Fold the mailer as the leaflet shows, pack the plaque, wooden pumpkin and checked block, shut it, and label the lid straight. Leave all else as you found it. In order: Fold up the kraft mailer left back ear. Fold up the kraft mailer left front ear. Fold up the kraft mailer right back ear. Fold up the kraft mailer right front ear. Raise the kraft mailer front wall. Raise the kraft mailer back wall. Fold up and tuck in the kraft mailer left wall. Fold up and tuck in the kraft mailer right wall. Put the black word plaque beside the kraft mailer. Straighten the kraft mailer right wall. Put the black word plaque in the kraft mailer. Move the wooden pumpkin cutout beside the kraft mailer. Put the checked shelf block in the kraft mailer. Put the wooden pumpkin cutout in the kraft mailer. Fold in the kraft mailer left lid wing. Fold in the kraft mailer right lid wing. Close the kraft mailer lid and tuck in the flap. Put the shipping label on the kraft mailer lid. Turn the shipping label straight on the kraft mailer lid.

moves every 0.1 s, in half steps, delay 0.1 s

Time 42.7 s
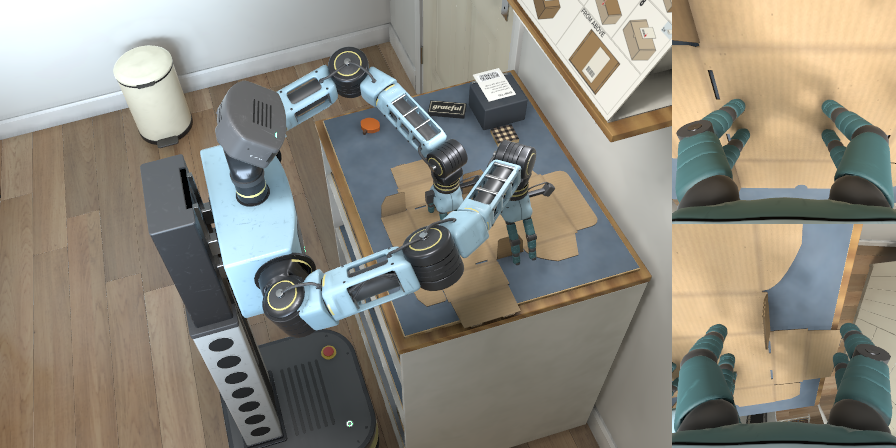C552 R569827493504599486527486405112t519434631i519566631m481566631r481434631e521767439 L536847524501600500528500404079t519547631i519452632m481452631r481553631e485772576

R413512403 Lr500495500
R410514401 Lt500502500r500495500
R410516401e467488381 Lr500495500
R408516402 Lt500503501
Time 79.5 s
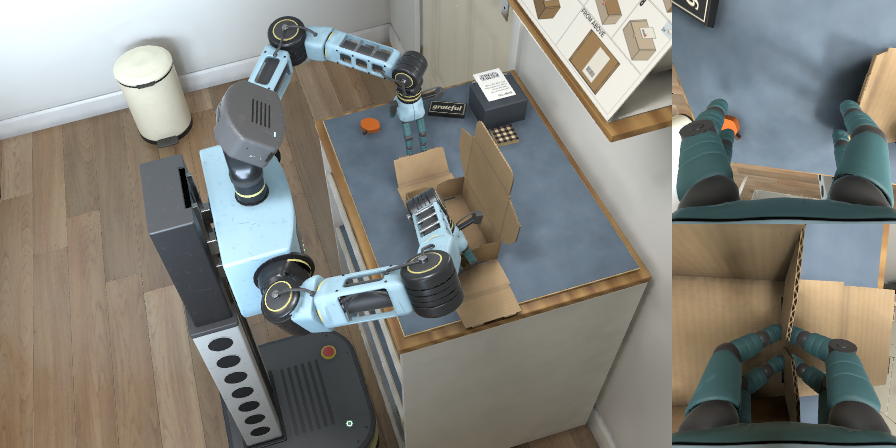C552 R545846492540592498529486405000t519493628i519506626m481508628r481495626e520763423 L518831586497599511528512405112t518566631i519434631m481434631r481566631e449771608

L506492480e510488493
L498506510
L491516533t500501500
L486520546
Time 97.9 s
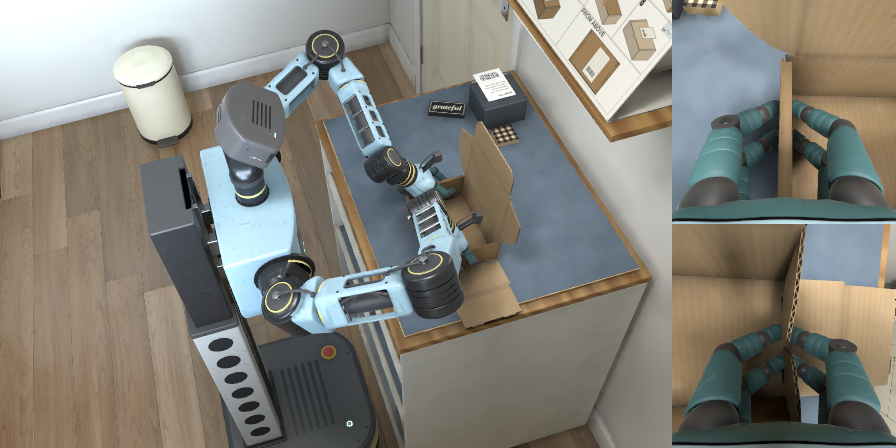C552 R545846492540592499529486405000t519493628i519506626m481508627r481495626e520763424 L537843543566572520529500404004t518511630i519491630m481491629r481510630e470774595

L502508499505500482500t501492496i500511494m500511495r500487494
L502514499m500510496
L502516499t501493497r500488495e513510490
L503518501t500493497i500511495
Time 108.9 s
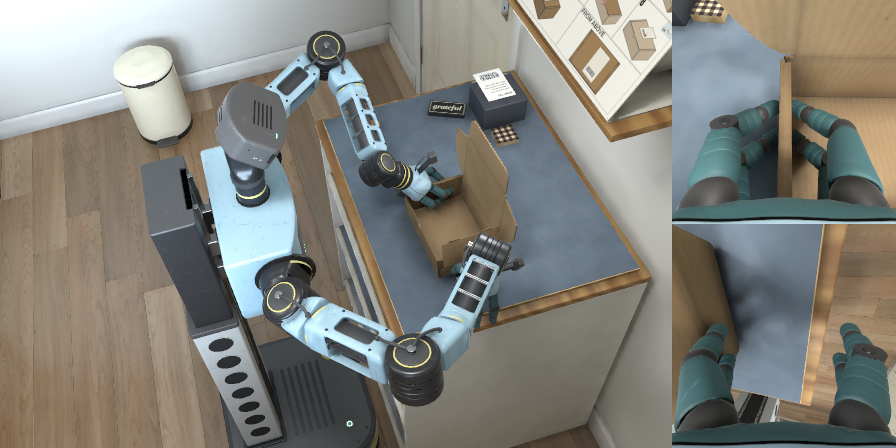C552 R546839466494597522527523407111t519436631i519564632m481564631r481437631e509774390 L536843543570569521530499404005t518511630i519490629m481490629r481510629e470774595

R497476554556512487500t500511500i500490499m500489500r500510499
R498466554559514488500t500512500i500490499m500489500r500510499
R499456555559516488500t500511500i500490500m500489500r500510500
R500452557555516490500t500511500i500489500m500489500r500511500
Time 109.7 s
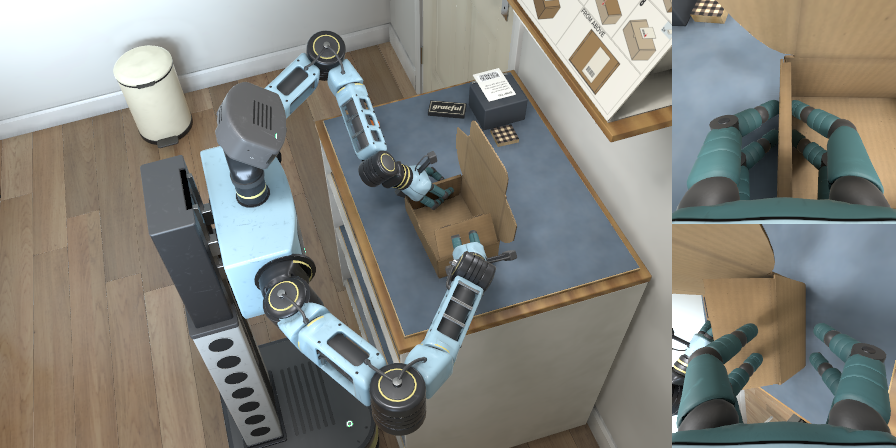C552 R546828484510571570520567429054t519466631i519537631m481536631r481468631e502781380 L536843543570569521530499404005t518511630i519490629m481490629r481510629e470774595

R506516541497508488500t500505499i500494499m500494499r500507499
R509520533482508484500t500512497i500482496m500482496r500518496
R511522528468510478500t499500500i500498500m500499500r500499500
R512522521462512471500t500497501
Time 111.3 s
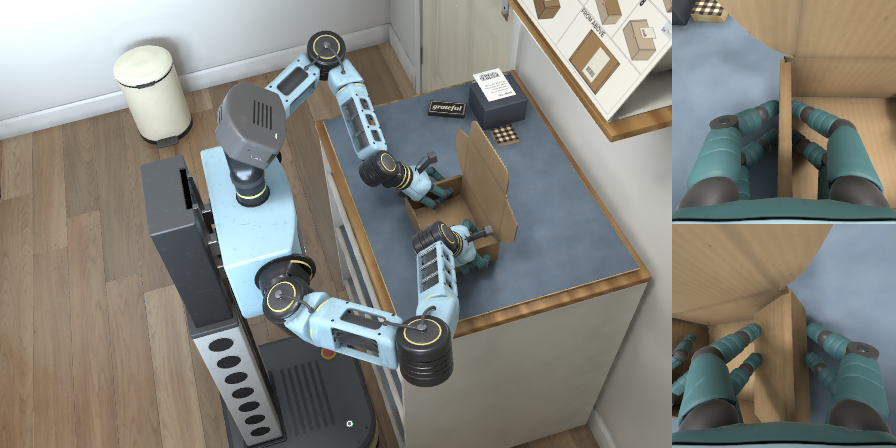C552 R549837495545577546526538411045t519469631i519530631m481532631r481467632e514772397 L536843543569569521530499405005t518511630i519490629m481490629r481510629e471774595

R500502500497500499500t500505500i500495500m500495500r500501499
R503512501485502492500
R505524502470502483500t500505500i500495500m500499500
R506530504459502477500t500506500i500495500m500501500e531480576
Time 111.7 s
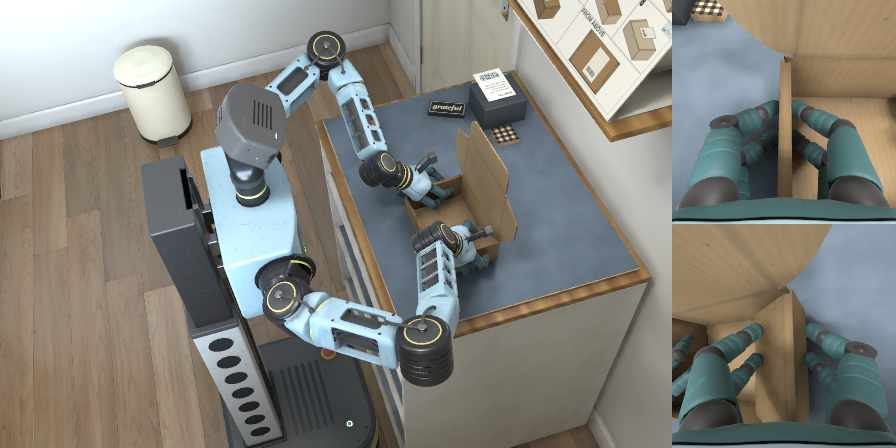C552 R550837494546577544526535410039t519473631i519528631m481529631r481467631e515772398 L536843543569569521530499405005t518511630i519490629m481490629r481510629e470774595

R506532504456502476500t500506500i500495500r500500501e530478588
R508526503459502479500t500506500i500495500r500500501
R508520503465502486500t500500499i500495500
R508514498476502491500t500499500i500495500
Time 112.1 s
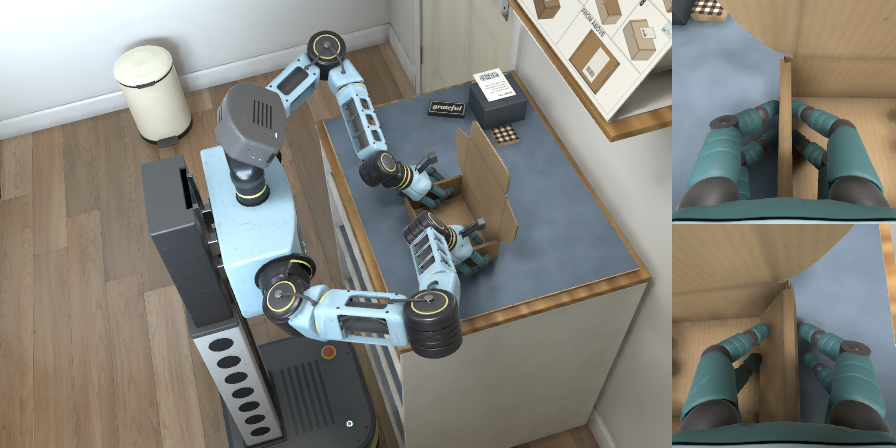C552 R551842495556579526528511405027t519479631i519522631m481530631r481466631e519769410 L536843543569569521530499405005t518511630i519490629m481490629r481510629e471774595

R506508495i500495500
R505504491495500498500t500501500i500499499m500498499r500502499
R503502492t500510497i500489496m500485497r500516497
R503502492t500518493i500476489m500473491r500528492
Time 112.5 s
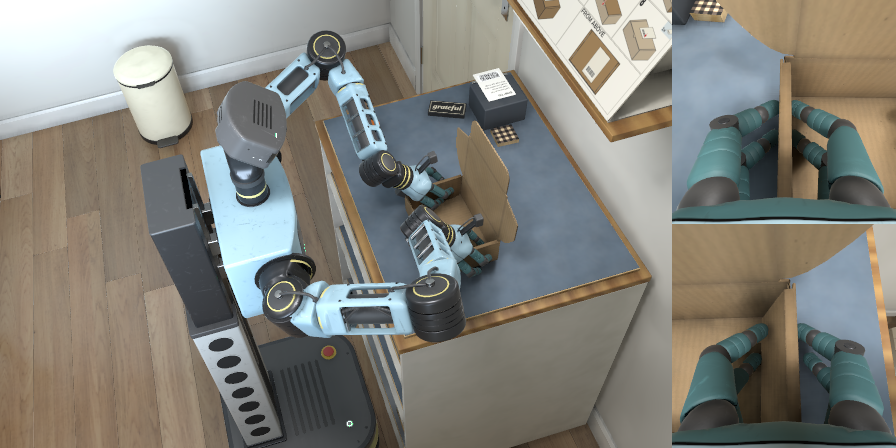C552 R552844494559579518528501404024t519477631i519518631m481530631r481466632e520768415 L536843543569569521530499405005t518511630i519490629m481490629r481510629e471774595

R503502492t500523490i500470484m500467487r500534488
R501500493m500477489r500526490
Rt500517493m500484493r500522492
Ri500478487m500488494r500509497
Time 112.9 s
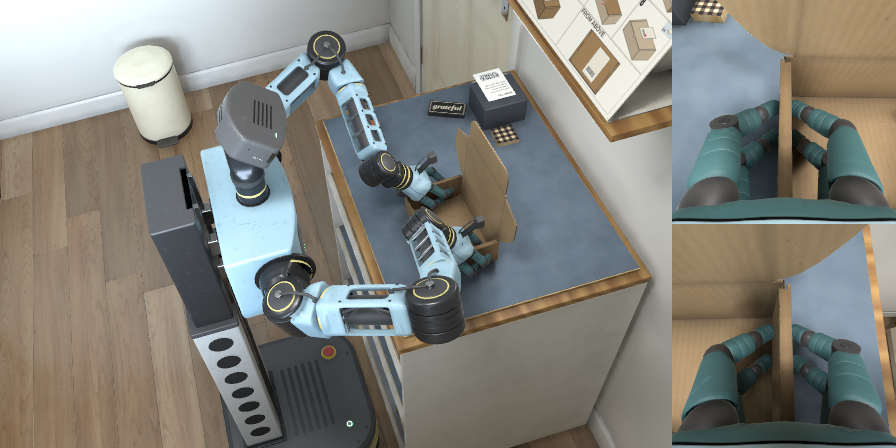C552 R553844493559579517528500404005t519487627i519509628m481510626r481486627e520768414 L536843543569569521530499405005t518511630i519490629m481490629r481510629e471774595

Rr500506499
Rr500506498
hold
hold
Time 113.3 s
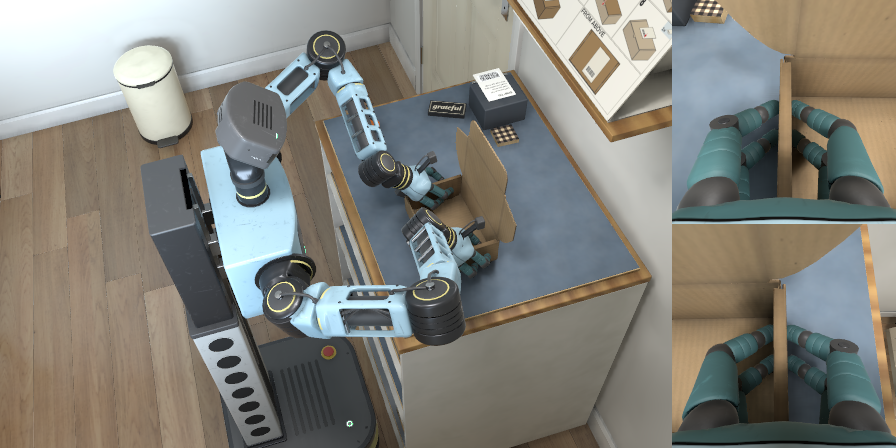C552 R553844492559579517528500404003t519488627i519508627m481509626r481488627e520768414 L536843543570568521529499404005t518511630i519490629m481490629r481510629e470774595

R496498502502500490500t500508497i500485492m500494497r500501500
R495496503505500482500t500505498i500488494m500497499r500497501
R492496502508500474500t500504499i500491495m500499500r500494502
R492498502509500472500i500491495m500502500r500493502
R493500503508500474500t500504499i500492496m500503501r500492503
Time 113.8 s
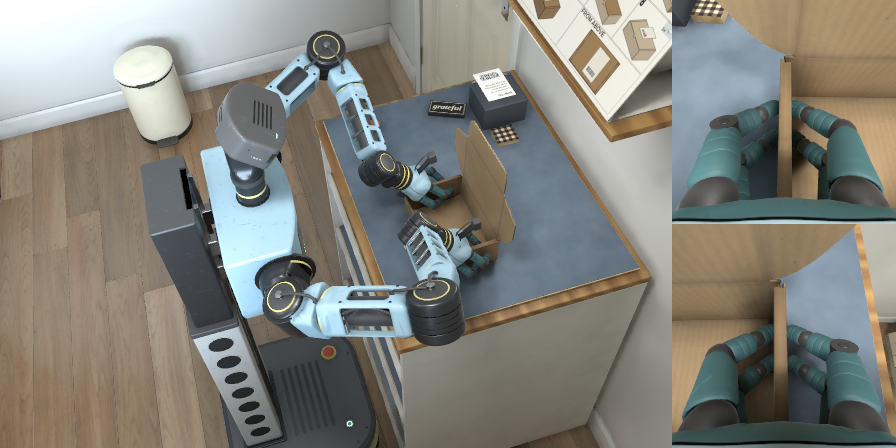C552 R552844492565574518528499404005t519487628i519508628m481509626r481486627e520769414 L536843543570568521529499404005t518511630i519490629m481490629r481510629e470774595

R494504505508500479500t500509498i500487495m500497500r500500501
R495512504t500507499i500488496m500497500r500508498
R497518503m500496500
R499522503
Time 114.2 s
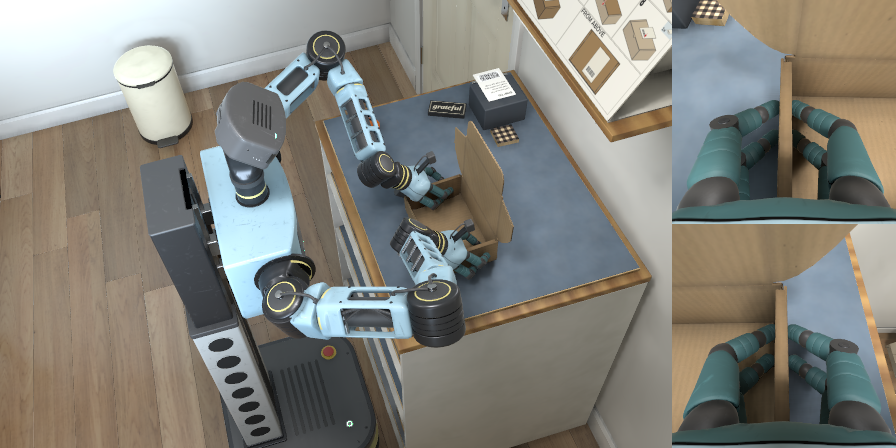C552 R552843492571568521528501404005t519488629i519509629m481511627r481483629e521770414 L536843543571567521529499404005t519511630i519490629m481490629r481510629e471774595

R499522503501500488500i500488495m500497499r500502499
hold
Ri500489495
R498520501
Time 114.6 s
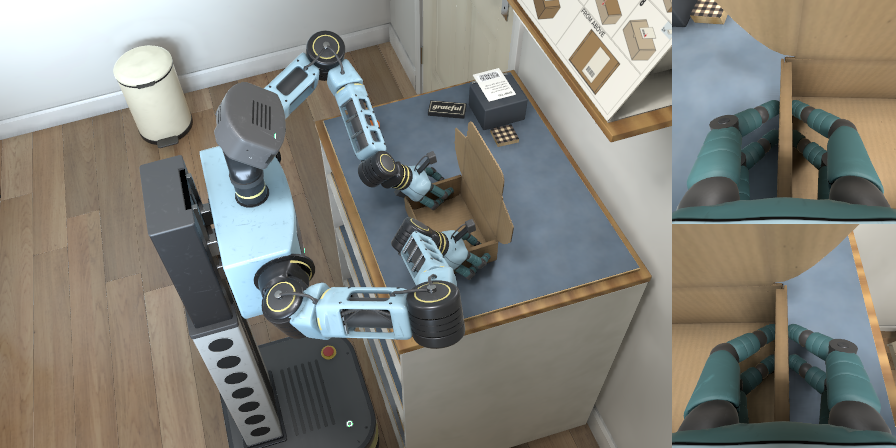C552 R552843492569569521528501404005t519489629i519510629m481511628r481488627e521770414 L536843543570568521529499404005t518511630i519490629m481490629r481510629e471774595

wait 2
Rt500503499i500494498m500499500r500501500 Lt500496499i500505498m500505498r500495498
Rt499500500i500501500m500501500r500501500 Lt500499500i500499500m500499500r500499500
Rt500498500i500502500m500502500r500498500 Lt500502500i500498500m500498500r500502500
Rt500496500i500504500m500504500r500495500 Lt500504500i500496500m500496500r500504500
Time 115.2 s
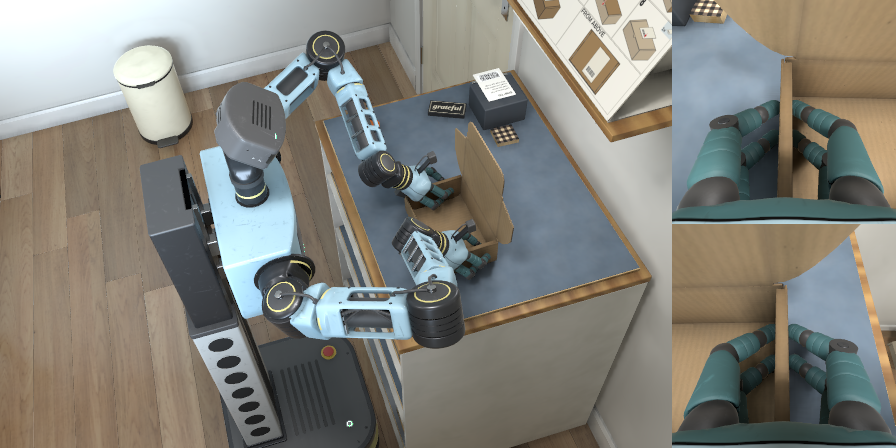C552 R552843492569569521528501404006t519488630i519510630m481512628r481488628e521770414 L536843543570568521529499404006t518512630i519490629m481489629r481511630e470774595

Rt500487501i500514501m500512502r500487502 Lt500511500i500489501m500489501r500511501
Rt500486501i500518500m500516502r500487502 Lt500516500i500485501m500485501r500516500
Ri500513501m500511503r500490503 Lt500512500r500512501
Li500492501m500492501
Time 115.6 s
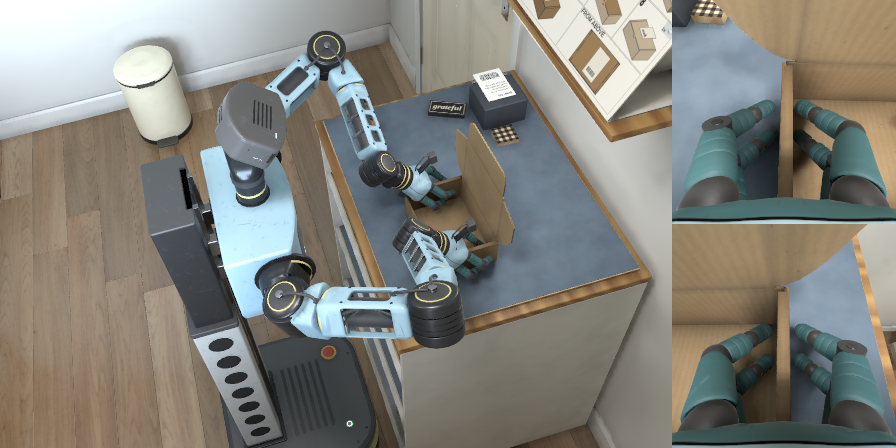C552 R552844493569569522529501404028t518478630i519522631m481521629r481479629e521770414 L536843543570568521530499405026t518522631i519480630m481480630r481520630e471774595

Rm500502501r500497501
hold
Rm500501500 Lr500501500
Rr500499500 Lt500500501i500499500
R497504499 L501500502
R497478499 L504474500
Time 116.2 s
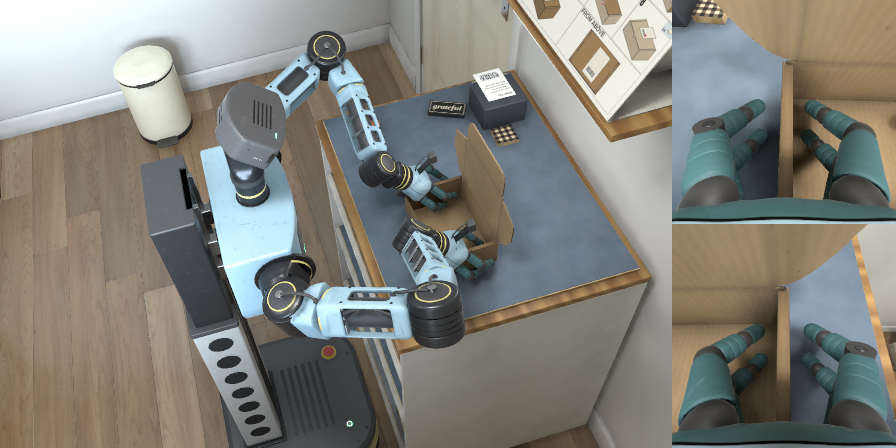C552 R552844493569569522529501404039t518473631i519528631m481527631r481473631e521770414 L536843543570568522530499405040t518529631i519473631m481473631r481527631e471774595

R497442499e491474500 L507438501
R497404499e481450487 L504402500
R493382490500502496500e470442470 L489382505500500500500
R488384475497502508500e462444451 L468386512498500510500
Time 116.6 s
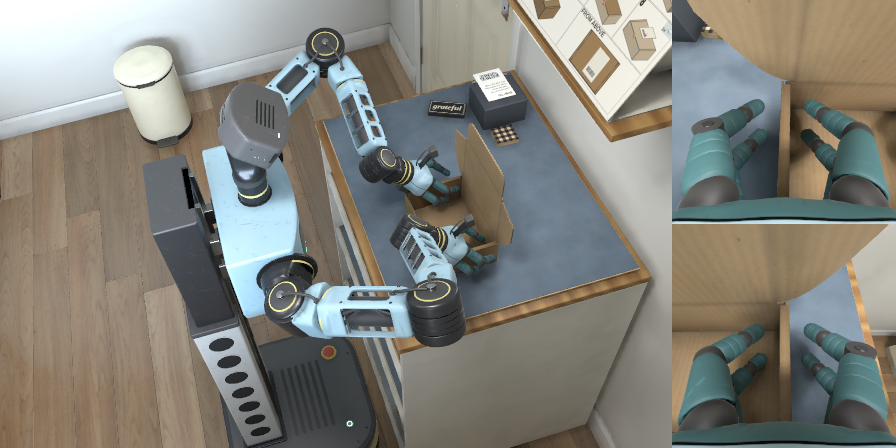C552 R552837493572566521528500404039t518473631i519528631m481528631r481472631e519767413 L538836543572566523530500405040t518529631i519472631m481473631r481528631e469771595

R480404456494500520500 L451408523494502520500
R471434438492500530500 L438440533491502533500
R462460423489500538500 L430464539488502541500
R455474413489502543500 L426476541487502543500
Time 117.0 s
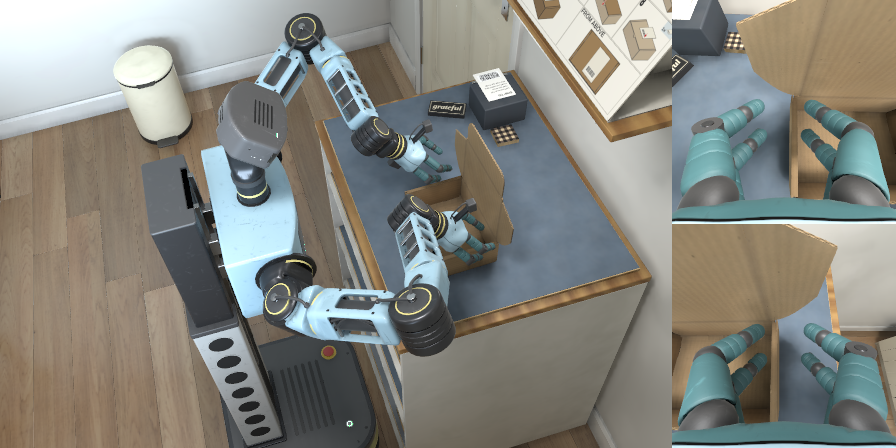C552 R550820487567572519527500404039t518473631i519528631m481528631r481472631e512759403 L531820547566572521530500404040t518528631i519472631m481473631r481528631e459764600

R453480407488502545500 L425480542486504546500
R455480408489502547500 L425484542486504546500
R456482410487502548500 L423484542486504546500
R454482411487502548500 L423484542486502546500
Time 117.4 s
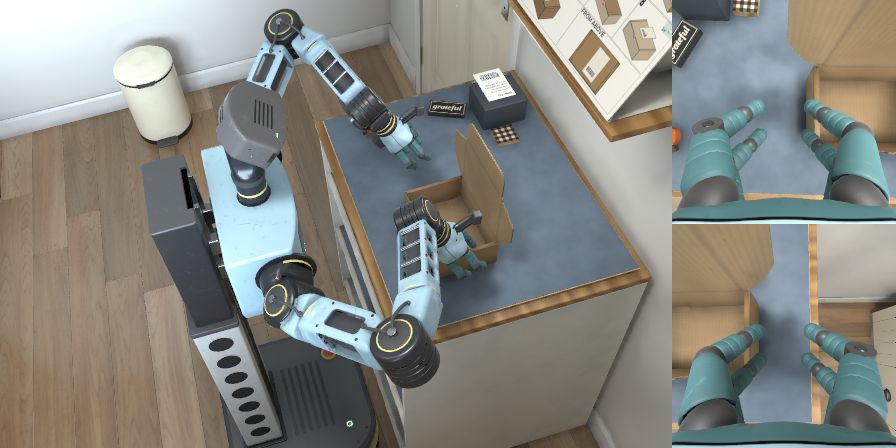C552 R543817472548587513527500404039t518473631i519528631m481528631r481472631e505761390 L519816553547587514528500404040t518528631i519472631m481473631r481528631e447765606

R453484418489500543500 L430486539489502543500
R457486432490500535500 L443488533490502535500e468504508
R468490449494500525500 L460492523495502527500
R482494471496500515500
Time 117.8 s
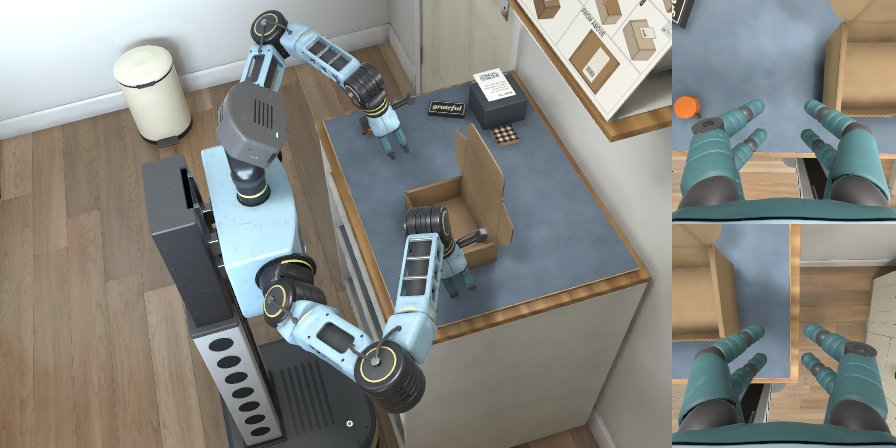C552 R535814459527596507526500404039t518473631i519528631m481528631r481472631e499765381 L508814559526596507526500404040t518528631i519472631m481473631r481528631e439767609

hold
L496500502499500503500
hold
hold
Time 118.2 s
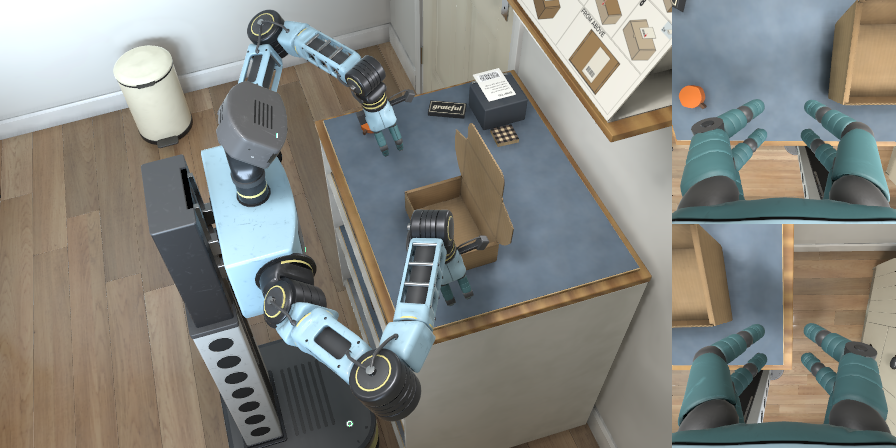C552 R533813455520598506526500404039t518473631i519528631m481528631r481472631e497766380 L505814561520598506526500403040t518528631i519472631m481473631r481528631e438767609

hold
L497500499
R497502499 L496500500
R497502497 L494500501
L494500501
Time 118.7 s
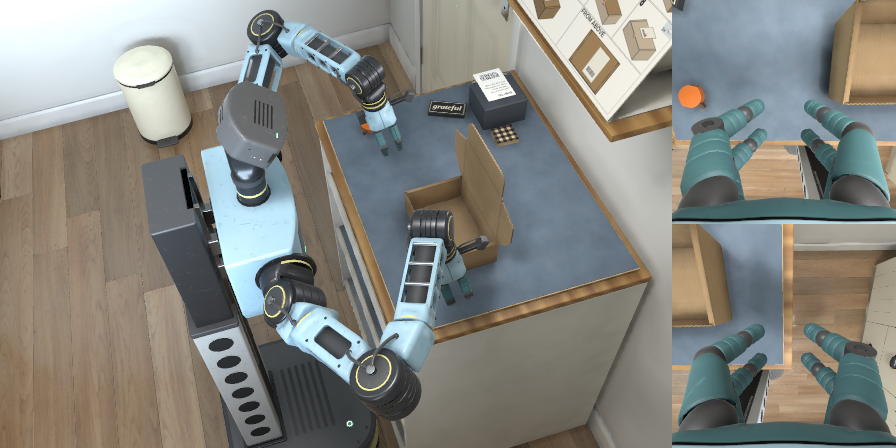C552 R533814455520598506526500404039t518473631i519528631m481528631r481472631e497766380 L505814561519598505526500403040t518528631i519472631m481473631r481528631e438767609

hold
hold
hold
L512506521501504497500t500504500i500495500m500495500r500505500
L528514546502510495500t500516500i500484500m500483500r500516500
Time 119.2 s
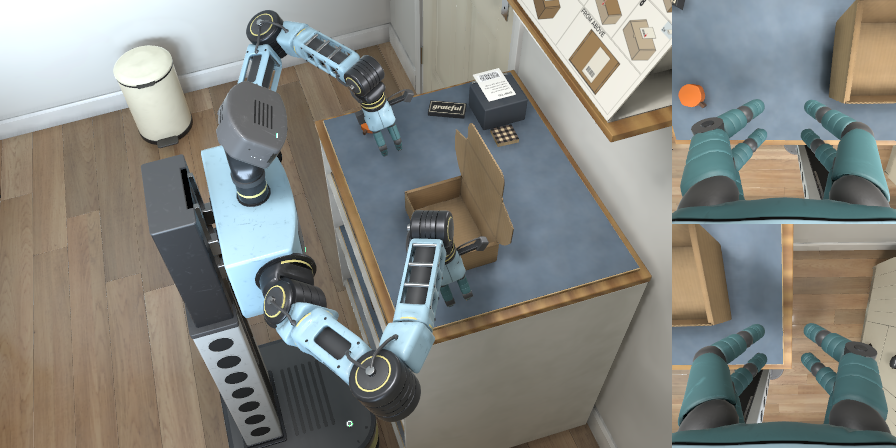C552 R533814455520598506526500404039t518473631i519528631m481528631r481472631e497766380 L504814561520598505526500403040t518528631i519472631m481473631r481528631e438767610

L554526579501516493500m500484500
L572534603502520490500
L586540619502528486500
L591542625503536483500
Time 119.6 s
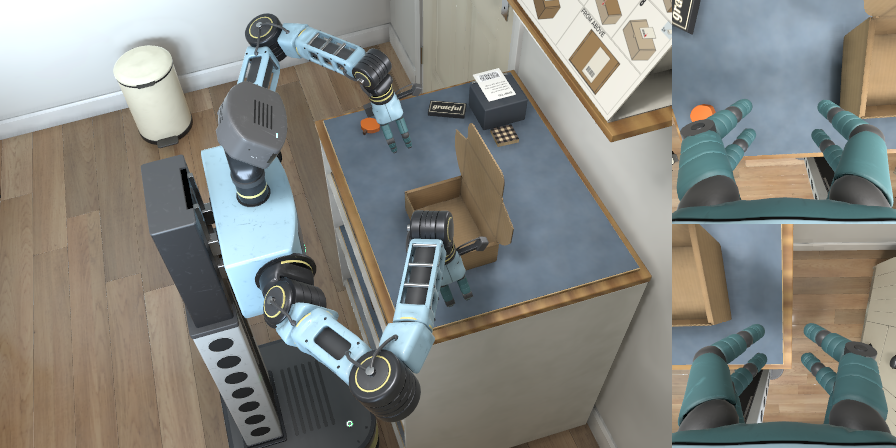C552 R533814455520598506526500404039t518473631i519528631m481528631r481472631e497766380 L512817571523597504519500402069t518543632i519458631m481458631r481542631e436771611

L593542629502542479500
L595540630502544477500r500501500
L595540630501540478500e523514498
L595540630501536478500e543512493
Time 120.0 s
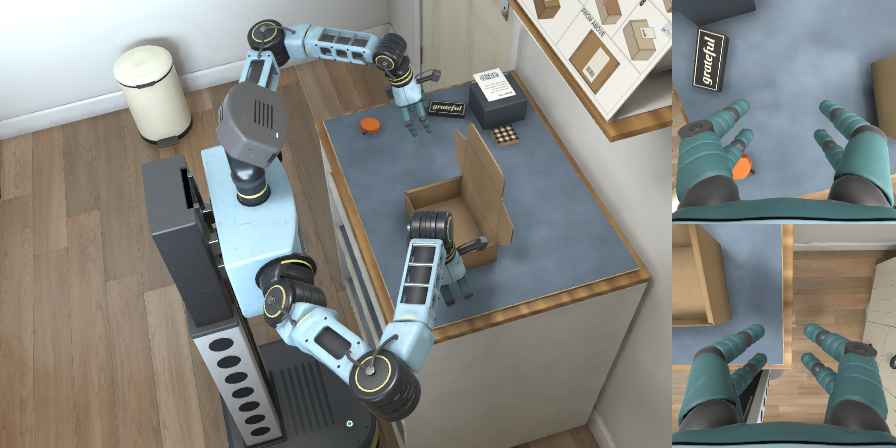C552 R533814455520598506526500404039t518473631i519528631m481528631r481472631e497766380 L527824591532595498497499400072t518544631i519457631m481456631r481543631e436776612

L595538630501526482500e564508486
L591538625502518486500e580510478
L574540602502510490500
L552544575
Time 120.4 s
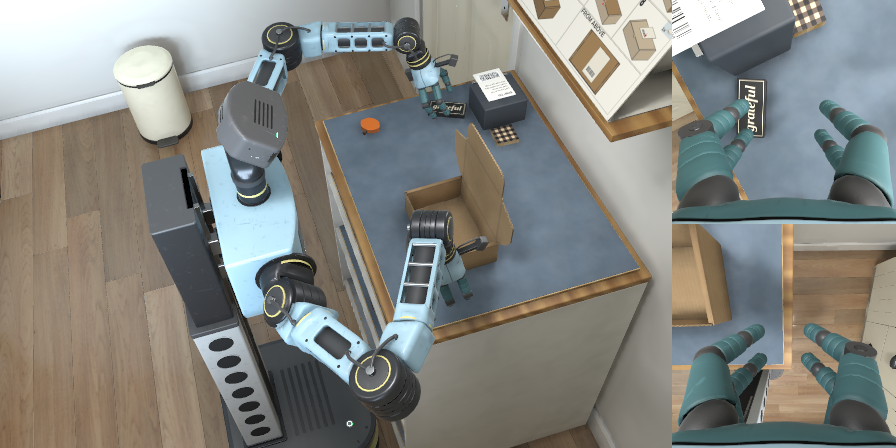C552 R533814455520598506526500404039t518473631i519528631m481528631r481472631e497766380 L543830612539592491480498402072t518544631i519457631m481456631r481544631e445777610

L531542543
L515536522
L506522508
L502510504502500499500
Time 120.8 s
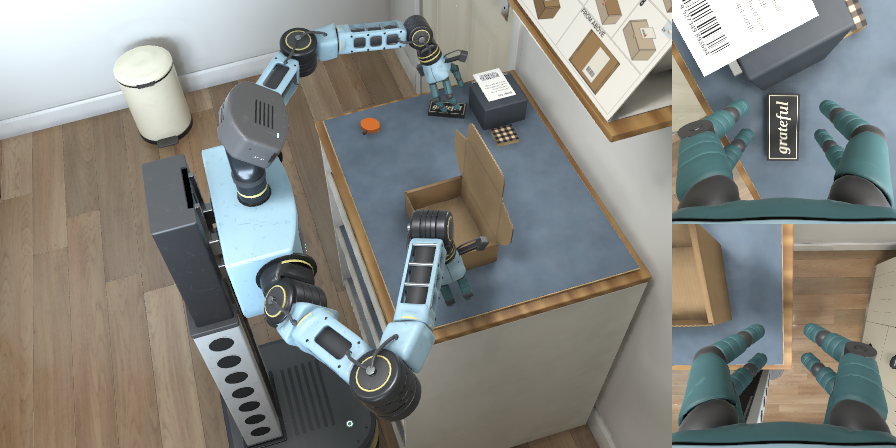C552 R533814455520598506526500404039t518473631i519528631m481528631r481472631e497766380 L550837622541591490478499402072t518544631i519456631m481456631r481544631e453780607

hold
L499500498
hold
hold
hold
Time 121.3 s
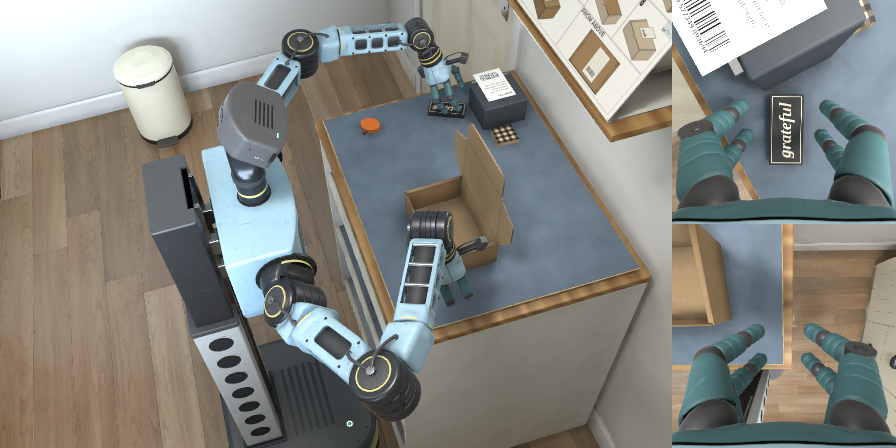C552 R533814455520598506526500404039t518473631i519528631m481528631r481472631e497766380 L550839622541591491478500402072t518544631i519456631m481456631r481544631e454781607

hold
L499498498
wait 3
L499502494
L500510491499502498500
L500522491
L499532494
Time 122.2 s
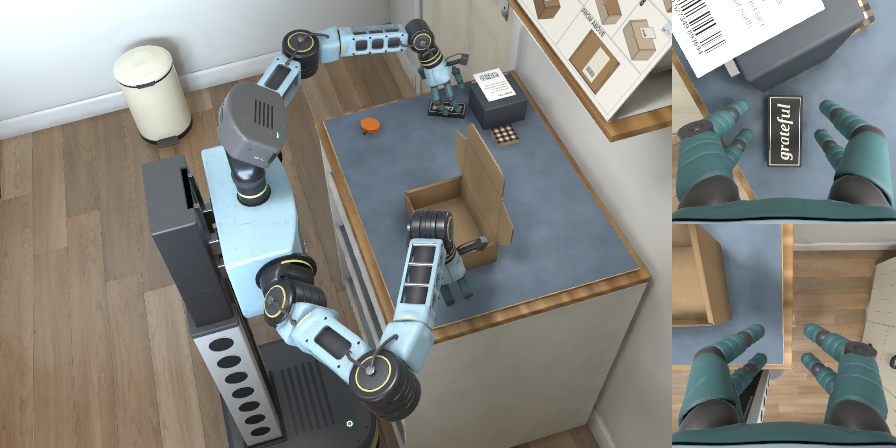C552 R533814455520598506526500404039t518473631i519528631m481528631r481472631e497766380 L550840622541591491478500403072t518544631i519456631m481456631r481544631e454781607

L498534496
L497530497
L497520499
hold
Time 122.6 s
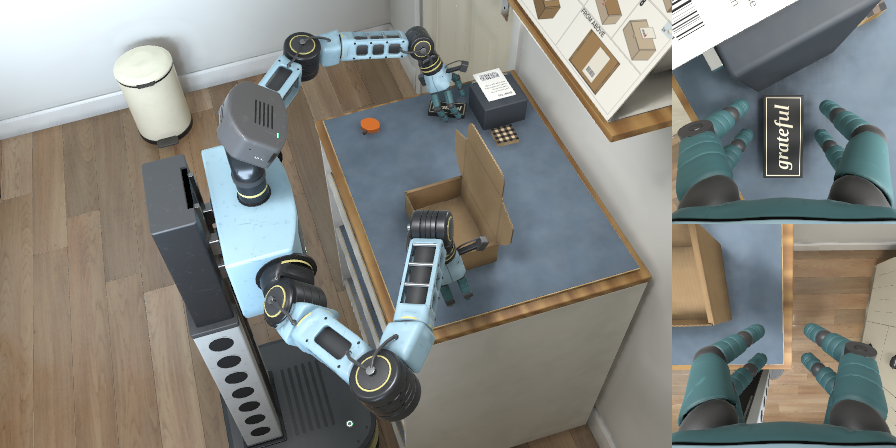C552 R533814455520598506526500404039t518473631i519528631m481528631r481472631e497766380 L551845621542590490477500403072t518544631i519456631m481456631r481544631e454783607

hold
hold
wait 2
Lt500489500i500512500m500512500r500488500
hold
